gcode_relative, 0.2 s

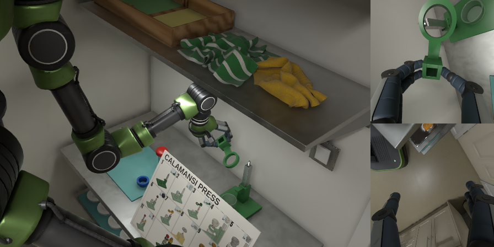R 601 -220 114, 0 0 -100, 100 0 0, 126, tips 0 -75 146, 12 74 147, -12 74 147. L 560 430 251, 63 23 -75, -75 -6 -65, 30, tips 0 23 145, 12 -24 147, -12 -24 146. Base. Camera 330 -596 1088, 8 80 -59, 100 -7 4

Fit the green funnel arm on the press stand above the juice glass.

T2 G91 G1 X10.8 Y-12.3 Z5.3 A6.7 B4.9 C-10.3 S14.9
